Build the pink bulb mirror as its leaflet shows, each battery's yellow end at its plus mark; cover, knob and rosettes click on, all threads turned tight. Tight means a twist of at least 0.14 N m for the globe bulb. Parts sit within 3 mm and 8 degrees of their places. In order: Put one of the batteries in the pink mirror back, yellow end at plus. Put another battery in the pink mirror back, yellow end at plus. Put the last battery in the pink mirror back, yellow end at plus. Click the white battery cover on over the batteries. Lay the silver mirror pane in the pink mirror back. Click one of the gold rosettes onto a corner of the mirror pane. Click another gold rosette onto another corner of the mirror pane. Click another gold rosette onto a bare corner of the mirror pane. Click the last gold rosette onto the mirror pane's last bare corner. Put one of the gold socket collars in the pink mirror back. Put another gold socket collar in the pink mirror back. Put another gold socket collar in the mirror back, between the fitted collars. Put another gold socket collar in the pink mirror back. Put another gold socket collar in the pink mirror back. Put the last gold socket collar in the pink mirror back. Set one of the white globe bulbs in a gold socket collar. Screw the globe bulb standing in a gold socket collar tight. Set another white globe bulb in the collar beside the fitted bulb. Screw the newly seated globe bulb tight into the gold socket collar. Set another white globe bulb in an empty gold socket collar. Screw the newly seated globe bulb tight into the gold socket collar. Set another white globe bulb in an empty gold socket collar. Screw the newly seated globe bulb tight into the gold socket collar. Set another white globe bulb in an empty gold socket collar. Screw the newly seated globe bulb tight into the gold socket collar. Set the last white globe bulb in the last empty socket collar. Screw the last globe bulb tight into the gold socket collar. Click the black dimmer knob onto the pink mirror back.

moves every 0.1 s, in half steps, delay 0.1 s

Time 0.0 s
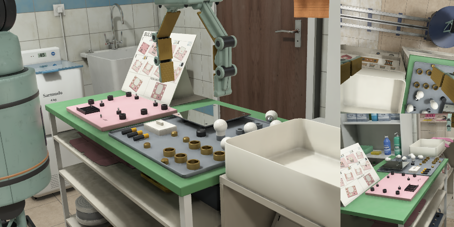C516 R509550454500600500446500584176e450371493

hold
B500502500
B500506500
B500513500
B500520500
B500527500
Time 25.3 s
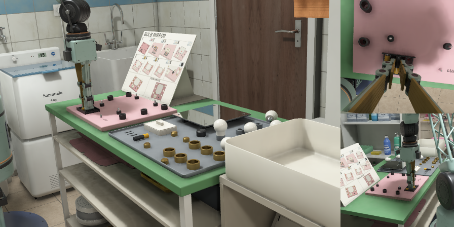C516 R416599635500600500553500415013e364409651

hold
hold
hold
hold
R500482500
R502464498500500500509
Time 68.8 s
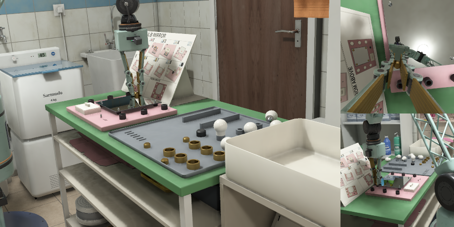C516 R460596670500600500405500470018e385420671

hold
hold
hold
R500482500
R501464496500500500504
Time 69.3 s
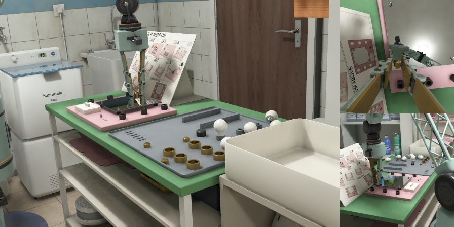C516 R460596670500600500405500470029e384420671

R504458471500504500500
R509470441500510500500
R511484412500516500500
R515494397500518500500
R517502389498518502500
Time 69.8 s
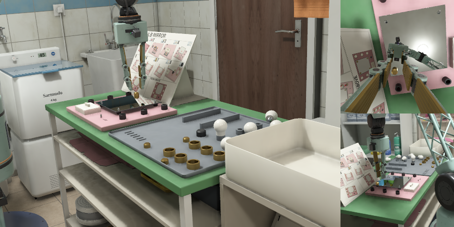C516 R462588657501600501402501478033e381418662

R515502387498518500500
R515500389498518498500
R515500387496520499500
R517500389496520501500
R517500389496518501500
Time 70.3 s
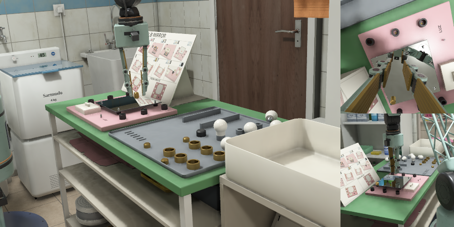C516 R466588627500600502400500495033e384422646

R515502389496518501500
R515502389496518499500
R515500389496520499500
R515502389496520499500
R517502389496518499500
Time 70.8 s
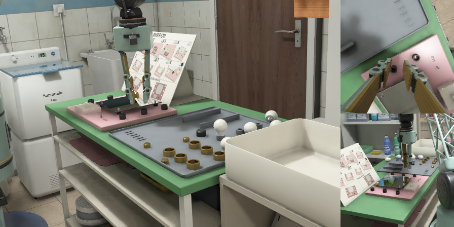C516 R469588598500600502401499512033e386428630

R517502389496518499500
R517502389496518499500
R515502389496518499500
R515500389496518499500
R517500389496520499500
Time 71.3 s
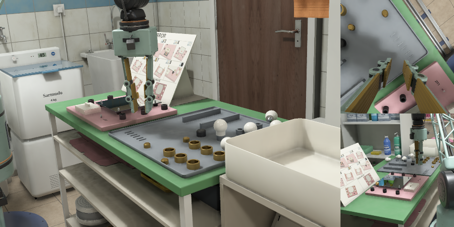C516 R473588572499600502404499527033e389436618

R517502389496520499500
R516504391496518499500
R515514399496516499500
R514524416496514499500
R509538451
